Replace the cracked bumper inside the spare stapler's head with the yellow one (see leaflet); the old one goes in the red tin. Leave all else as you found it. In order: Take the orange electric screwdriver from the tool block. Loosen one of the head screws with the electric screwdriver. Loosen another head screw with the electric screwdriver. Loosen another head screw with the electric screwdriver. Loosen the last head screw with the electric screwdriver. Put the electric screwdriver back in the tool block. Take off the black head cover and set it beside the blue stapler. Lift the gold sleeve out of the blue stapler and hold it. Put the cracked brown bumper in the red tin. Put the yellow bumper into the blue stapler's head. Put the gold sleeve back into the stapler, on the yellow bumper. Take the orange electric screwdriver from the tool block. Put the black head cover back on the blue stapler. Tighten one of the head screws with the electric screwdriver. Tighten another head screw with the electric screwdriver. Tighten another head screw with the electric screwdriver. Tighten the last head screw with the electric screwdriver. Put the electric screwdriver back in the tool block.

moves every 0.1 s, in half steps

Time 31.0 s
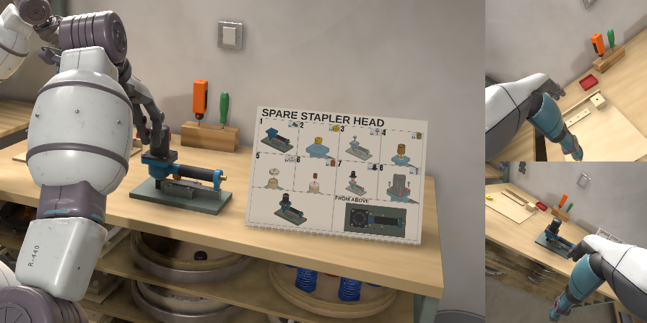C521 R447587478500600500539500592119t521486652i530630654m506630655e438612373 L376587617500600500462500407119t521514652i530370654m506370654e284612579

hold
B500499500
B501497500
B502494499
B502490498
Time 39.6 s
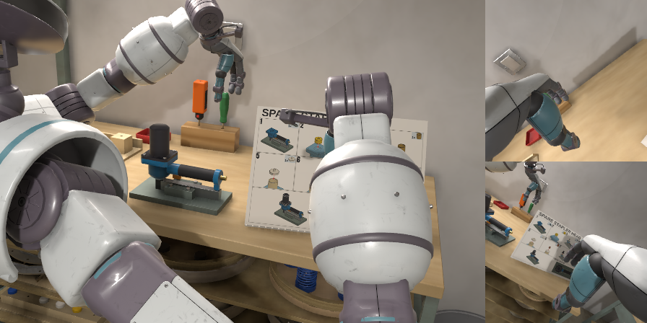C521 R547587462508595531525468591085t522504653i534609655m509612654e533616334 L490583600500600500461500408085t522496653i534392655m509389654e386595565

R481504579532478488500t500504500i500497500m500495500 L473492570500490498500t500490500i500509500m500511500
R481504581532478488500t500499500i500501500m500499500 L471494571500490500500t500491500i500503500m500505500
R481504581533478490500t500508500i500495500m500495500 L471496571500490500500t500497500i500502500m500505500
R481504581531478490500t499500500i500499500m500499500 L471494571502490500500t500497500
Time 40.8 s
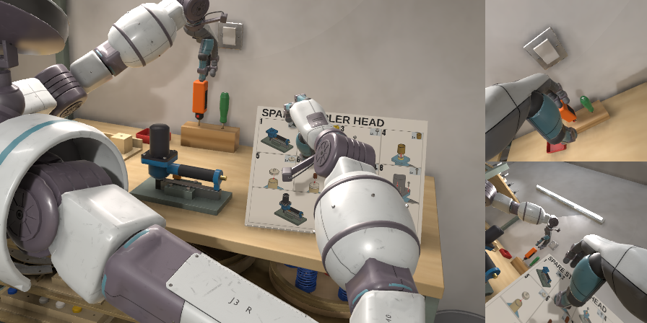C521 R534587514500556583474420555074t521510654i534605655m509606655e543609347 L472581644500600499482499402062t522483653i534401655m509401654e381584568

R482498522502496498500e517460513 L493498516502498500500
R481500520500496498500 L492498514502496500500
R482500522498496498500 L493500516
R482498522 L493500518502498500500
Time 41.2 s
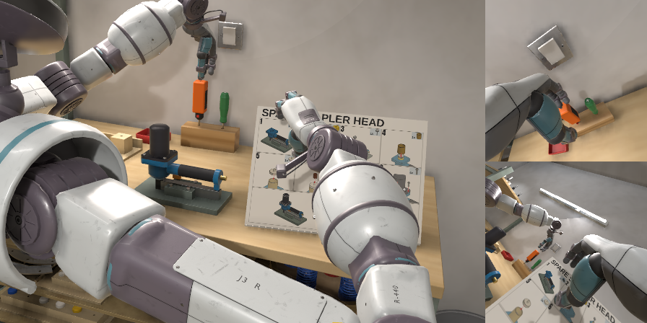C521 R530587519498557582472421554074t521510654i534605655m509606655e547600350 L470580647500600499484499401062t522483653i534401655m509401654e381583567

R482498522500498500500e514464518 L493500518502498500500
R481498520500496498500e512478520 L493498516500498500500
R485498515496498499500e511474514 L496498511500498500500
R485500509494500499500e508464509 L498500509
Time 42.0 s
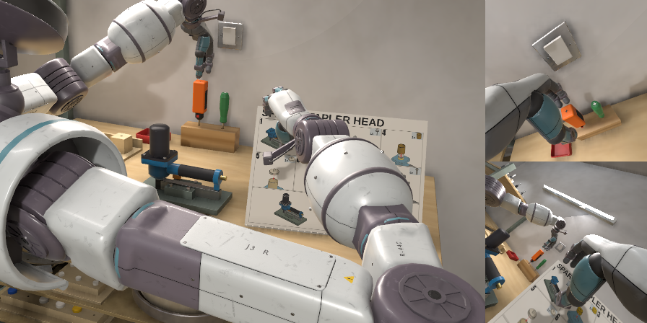C521 R523587524497561579471424558074t521510654i534605655m509606655e551589355 L468580653500600500486500401062t522483653i534401655m509401654e382580567

R487500507494500501500 L498504509
R485498507494502499500 L497502507
R485498507494502499500 L497498507500498500500
R485496507494500501500 L498498509
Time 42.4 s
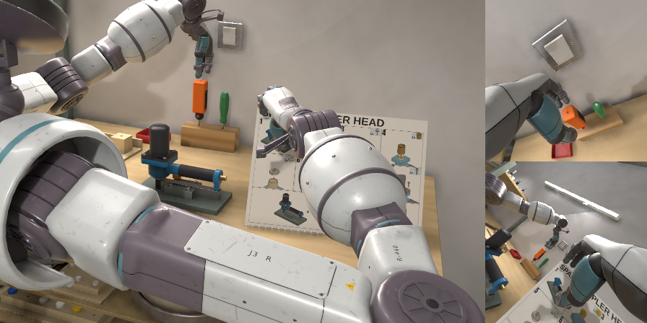C521 R520587525498565576471427562074t521510654i534605655m509606655e552594360 L468580654500600500487500401062t522483653i534401655m509401654e382580567

R485498505494500501500 L498500509
R480498510490502502500 L498504509
R457498520480504502500 L496508511502498500500
R437496531472504501500 L494512513
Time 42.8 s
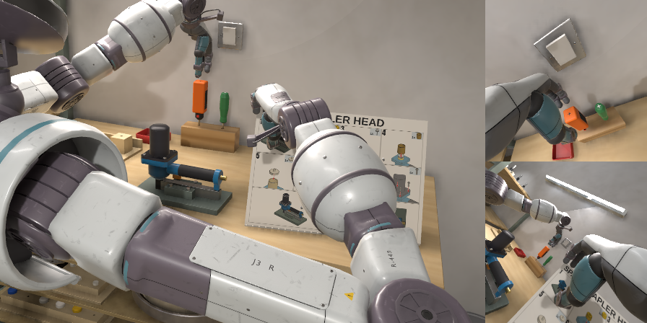C521 R514586527498572570473432569074t521510654i534605655m509606655e554603369 L467581656500600500488500401062t522483653i534401655m509401654e383579567

R433504541466504502500 L496512511500498500500
R434514549464504503500
R443526556462506503500
R453536562462506503500
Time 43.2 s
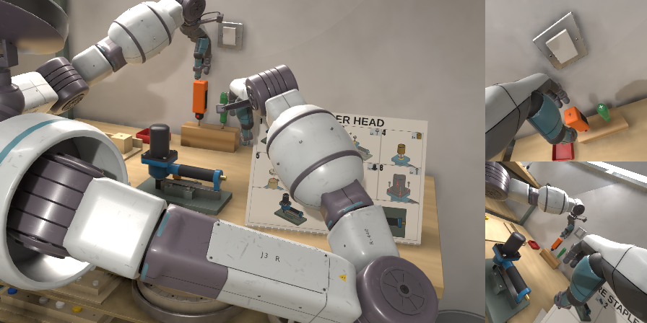C521 R500590537498587549477452585074t521510654i534605655m509606655e556612402 L466582657500600500489500401062t522483653i534401655m509401654e383580567

R456546566462506503500
R458550569464506501500
R460550569464504501500
R462548566464504503500 L498500500
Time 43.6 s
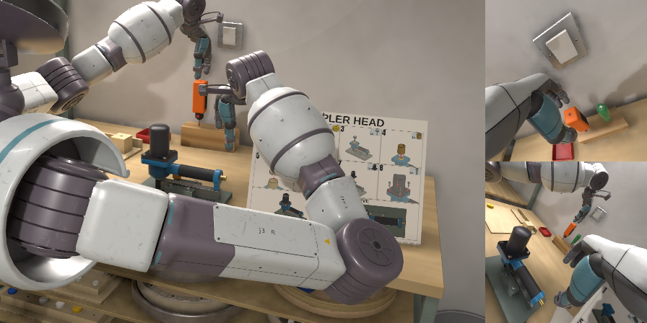C521 R491601551498597522481478596074t521510654i534605655m509606655e552613432 L466582657500600500489500401062t522483653i534401655m509401654e383580567

R466542557470504502500
R474532544478504500500
R486518523488504500500
R497506507496502501500
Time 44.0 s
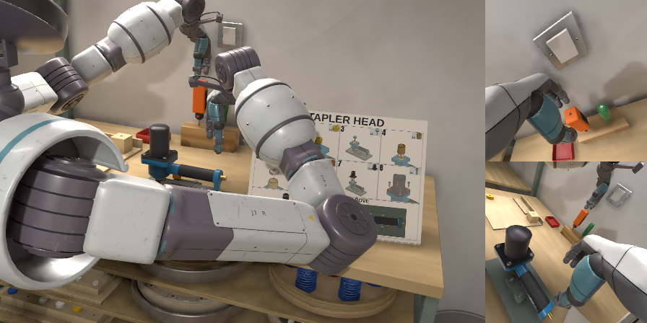C521 R485608560497600504484495599074t521510654i534605655m509606655e546611448 L466582658500600500489500401062t522483653i534401655m509401654e382580567

hold
hold
R500500500
hold
hold
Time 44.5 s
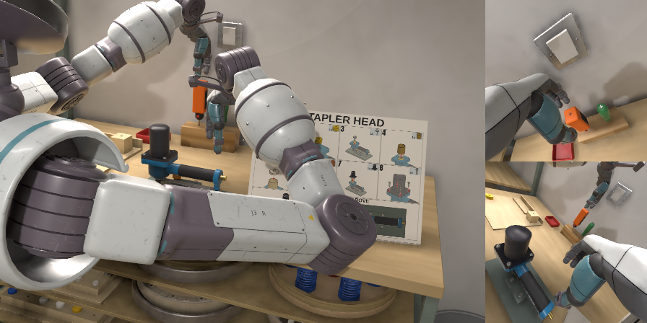C521 R485608560497600504484495599074t521510654i534605655m509606655e546611448 L466582657500600500489500401062t522483653i534401655m509401654e382580567

R500500500
L500500500t500498500i500501500m500501500
L500512510t500497500
L502524520t500489499i500505500m500505499
L501540516t500499500i500502500m500502500e498512502
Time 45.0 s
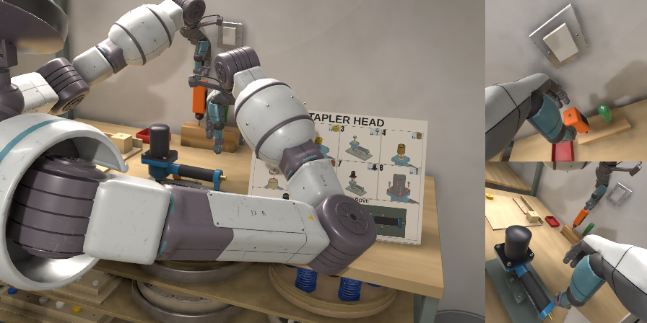C521 R485608560497600504484495599074t521510654i534605655m509606655e546611448 L466585660500600500489500401053t522477653i533403655m509403654e383580567

L501550506e487526505
Re504494497 L500554500
L498552500
L500546500
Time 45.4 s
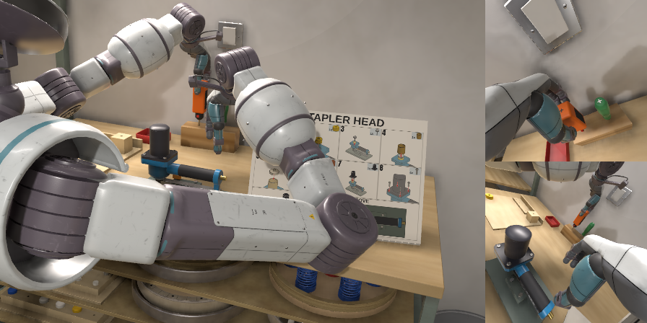C521 R485608559497600504484495599074t521510654i534605655m509606655e547611448 L466597660500600500489500401057t522481653i534403655m509403654e380587568

L500536500
L502520498
hold
hold
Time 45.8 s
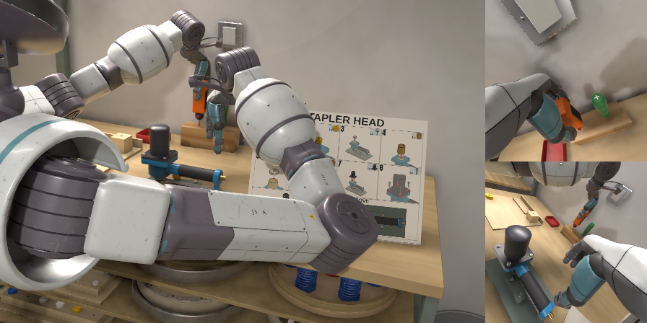C521 R485608560497600504484495599074t521510654i534605655m509606655e547611448 L466600660500600500489500401057t522481653i534403655m509403654e379590568

hold
Lt500499500i500502500m500501500
Lt500496500i500505500m500505500
Li500505500
Lt500495500i500505500m500505500
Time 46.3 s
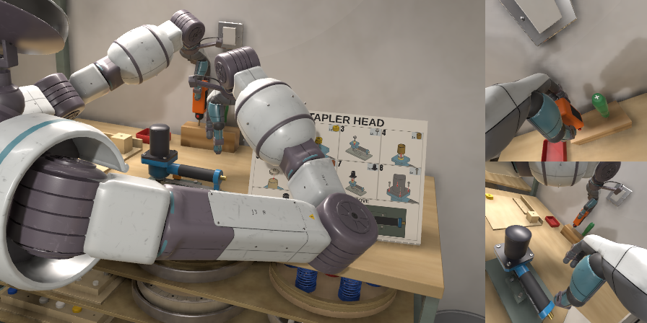C521 R485608560497600504484495599074t521510654i534605655m509606655e547611448 L466600660500600500489500401049t522477653i533408655m509408654e379590568

Lt500496500i500506500m500505500
Lt500496500i500505500m500505500
Lt500496500i500506500m501500500
Lt500495500i500506500m500498500
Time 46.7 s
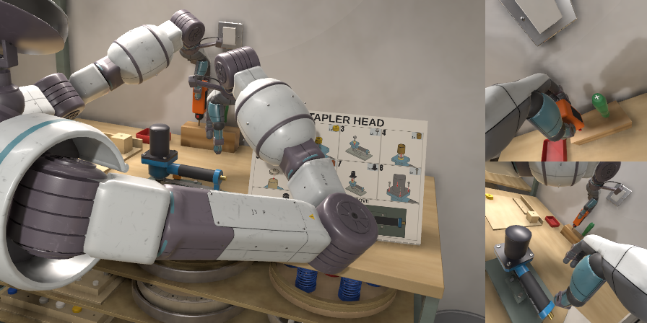C521 R485608560497600504484495599074t521510654i534605655m509606655e547611448 L466600660500600500489500401041t522473654i534414655m509411655e379590568

L500500500t499500500i500501500m500501500
Lt501485497i499507498m499509498
Lt503469491i498515495m499517495
Lt505455483i497522493m499521492
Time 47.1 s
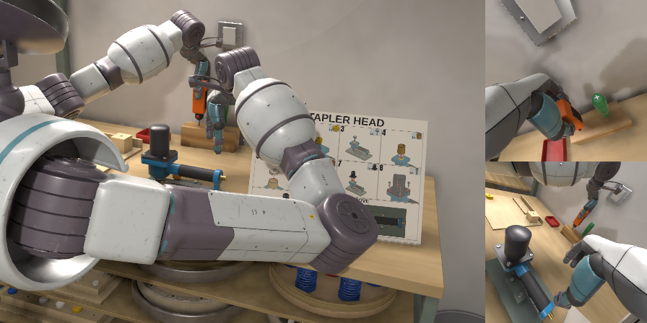C521 R485608560497600504484495599074t521510654i534605655m509606655e547611448 L466601660500600500489500401036t522471653i533415654m509413654e379590568

L500498500
L500480500t505456483i498524493m499521492
L500460500
L500446500
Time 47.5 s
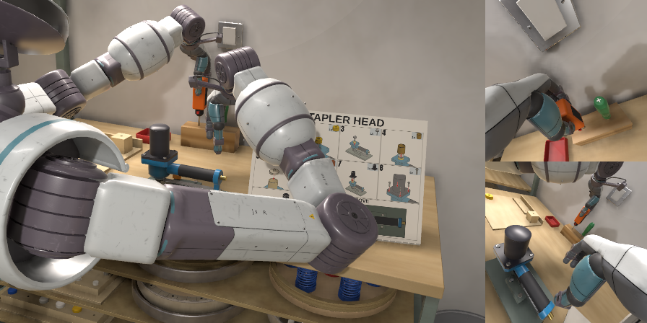C521 R485609560497600504484495599074t521510654i534605655m509606655e547611448 L466597661500600500489500401036t522470653i534415655m508413654e380588568

L500440498
L498438492
L495436485500504500500
L489448455500512500500
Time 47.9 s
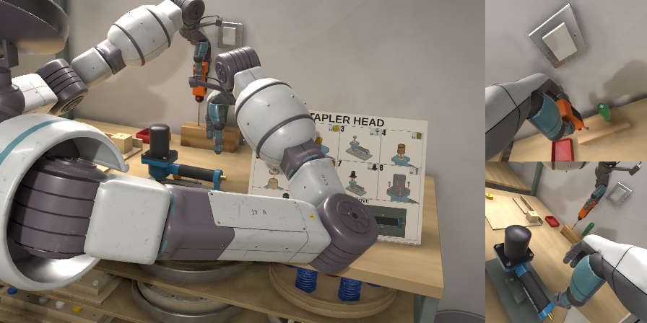C521 R485608560497600504484495599074t521510654i534605655m509606655e547611448 L466583658500600500486500401036t522470653i534415655m508413654e382581567

L481460420500520500500e444524515
L475474401498524500500e434536515
L474478395498526500500e437538510
L475480393498528500500e446538506
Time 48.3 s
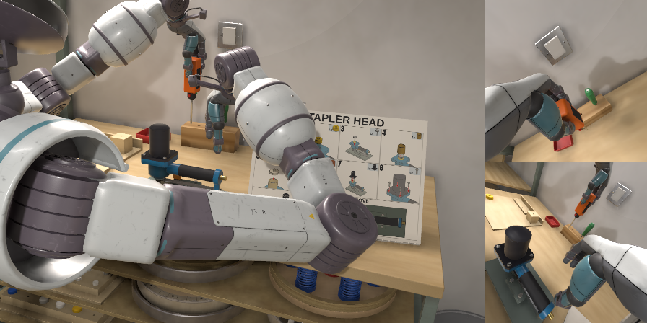C521 R485608560497600504484495599074t521510654i534605655m509606655e547611448 L461578637500600502469502405036t522470653i534415655m508413654e369588570

L477482392496528501500e452528505
L477482392496526501500
L475480393496526501500e458508504
L475480393496528501500e436484506
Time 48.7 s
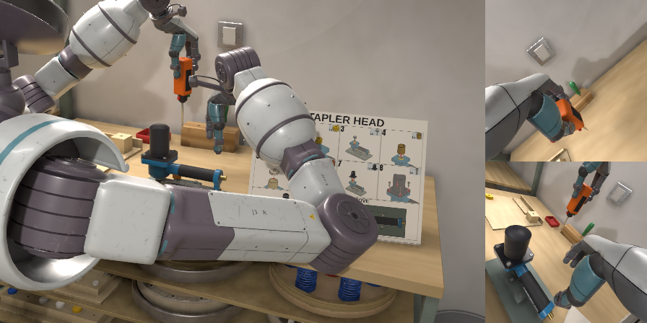C521 R485608560497600504484495599074t521510654i534605655m509606655e547611448 L456574614500600501451501413036t522470653i534415655m508413654e358594571

L473480393496528501500e420458507
L473480391496526501500e413446504
L475480391496526501500e427450502
L475482393496528501500e451472499
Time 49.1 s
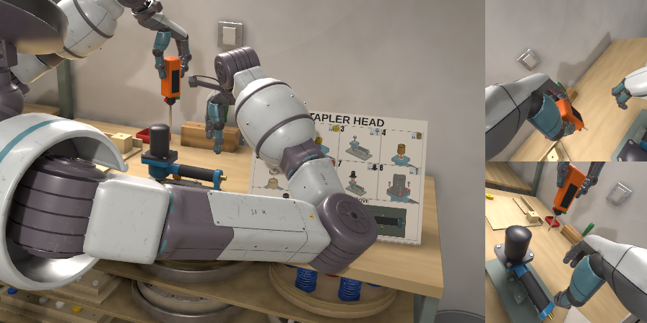C521 R485608559497600504484495599074t521510654i534605655m509606655e547611448 L450570591500600502435501424036t522470653i534415655m508413654e341584572

L476482395496528501500e453472497
L476480397496526501500e456468496
L477482403496524501500
L484500430496518499500
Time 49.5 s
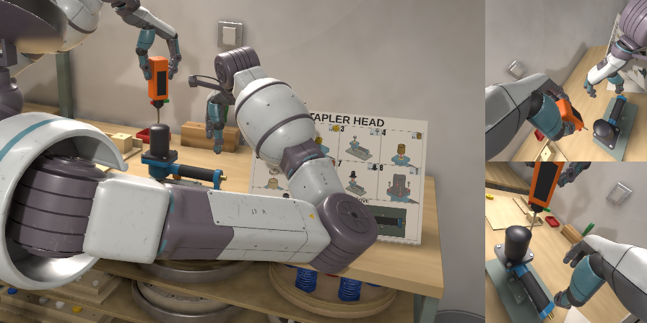C521 R485608559497600505484495599074t521510654i534605655m509606655e547610447 L446567570500600501422501438036t522470653i534415655m508413654e333579572

L493518463496510499500
L497518486
hold
hold
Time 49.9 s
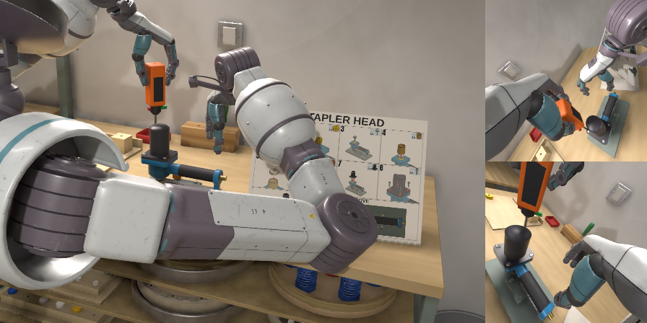C521 R485608560497600504484495599074t521510654i534605655m509606655e547610448 L445570567500600500420500440036t522470653i534415655m508413654e332582571

hold
hold
hold
L500500500
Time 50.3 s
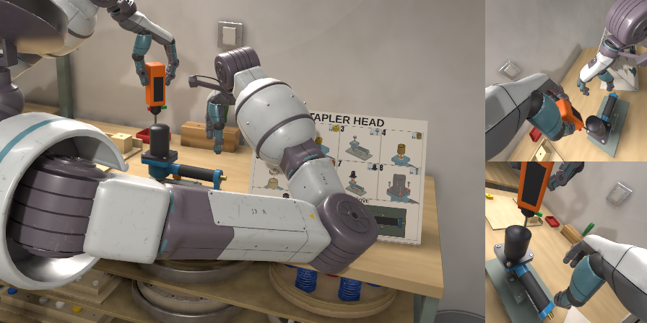C521 R485608560497600504484495599074t521510654i534605655m509606655e547610447 L445570567500600500420500440036t522470653i534415655m508413654e332582571

hold
hold
Lt504457484i496525492
hold
L498498500
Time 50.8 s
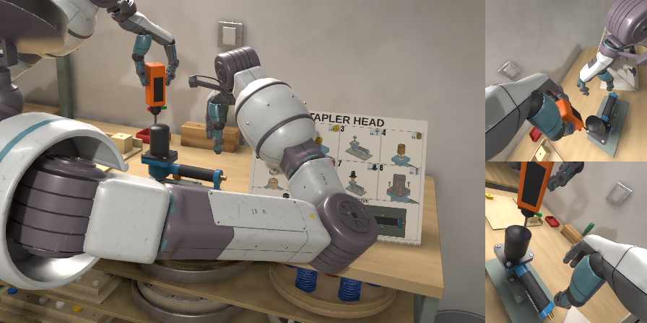C521 R485608560497600504484495599074t521510654i534605655m509606655e547610447 L445570567500600500420500440036t522470653i533415655m508413654e332582571

L496500503
L496502503
L496502503
L496504501
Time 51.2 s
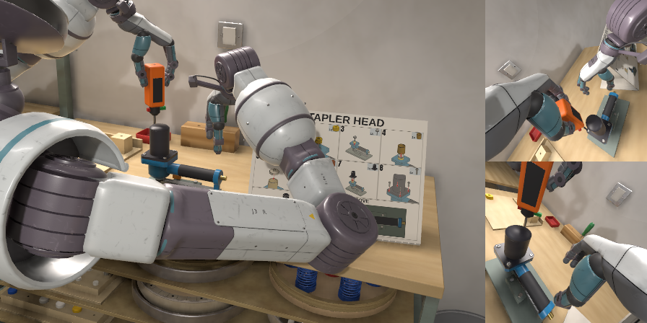C521 R485608560497600504484495599074t521510654i534605655m509606655e547610447 L444571567500600500420500440036t522470653i532415655m508413654e331582571

L498506500
L500506500
L500506500
L500504498
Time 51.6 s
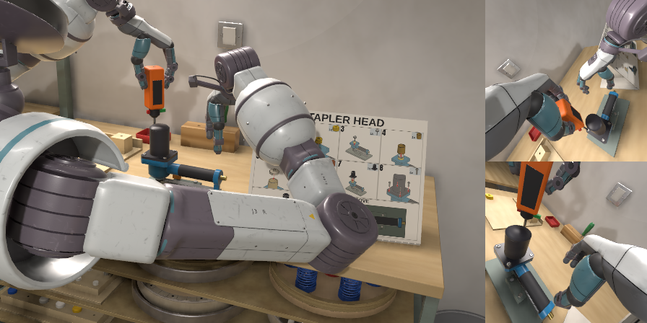C521 R485608560497600504484495599074t521510654i534605655m509606655e547610447 L444572567500600500420500440036t522470653i532415655m508413654e330584571

hold
hold
Lt503457484m500521492
hold
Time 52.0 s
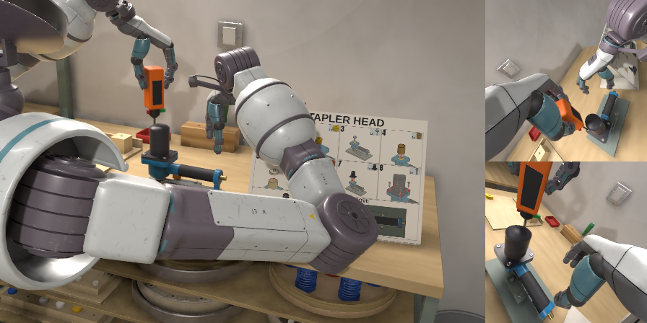C521 R485608560497600504484495599074t521510654i534605655m509606655e547610447 L444572567500600500420500440036t522470653i533415655m509413654e330584571

L498498500
L498490500
L500486502
L500484500
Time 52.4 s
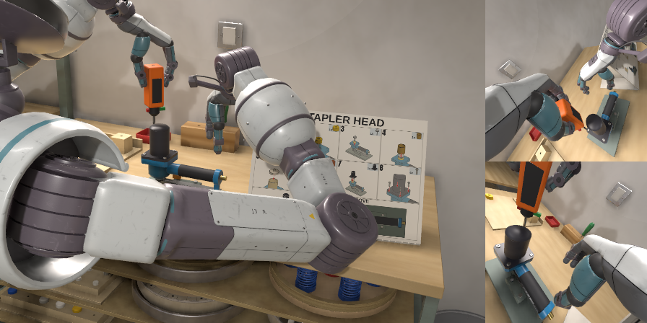C521 R485608560497600504484495599074t521510654i534605655m509606655e547610448 L444571567500600500420500440036t521470653i533415655m509413654e331583571

hold
L500494500
hold
hold
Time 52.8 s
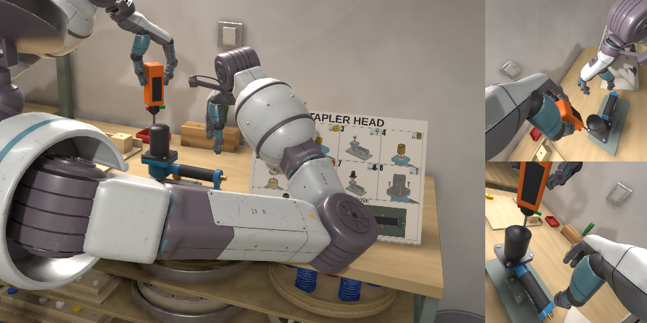C521 R485608560497600504484495599074t521510654i534605655m509606655e547610447 L444570567500600500420500440036t521470653i533415655m509413654e331582571

hold
L502500498
L502502498
L500504498
L500506500
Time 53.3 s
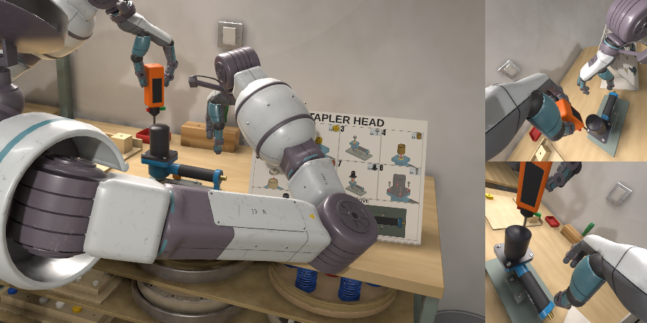C521 R485608560497600504484495599074t521510654i534605655m509606655e547610447 L444571567500600500420500440036t521470653i533415655m509413654e331583571

L500508500
L500508500
hold
hold
L500506500
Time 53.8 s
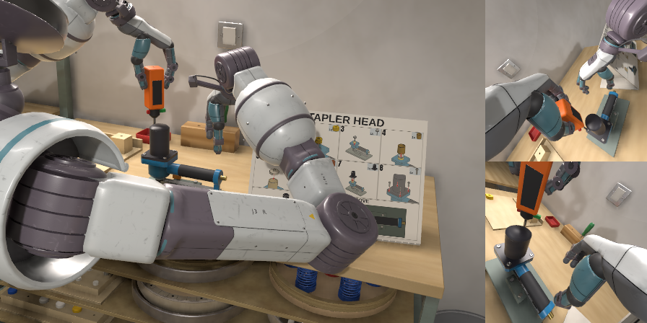C521 R485608560497600504484495599074t521510654i534605655m509606655e547610447 L444572567500600500420500440036t521470653i533415655m509413654e330584571

L500512500
L500516500
L500522500
L500522502
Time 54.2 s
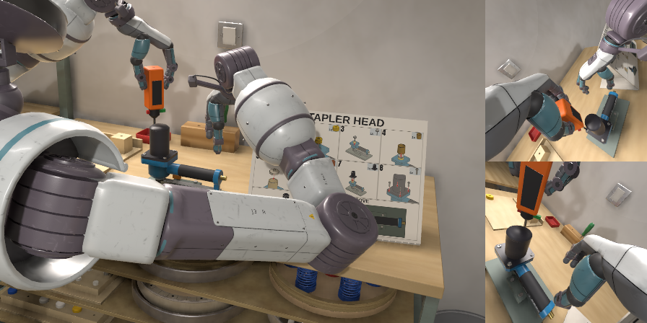C521 R485608559497600505484495599074t521510654i534605655m509606655e547610447 L444572567501600500420501440035t521470653i533415655m509413654e330584571

Lt505457483i498523492m499522492
hold
hold
hold
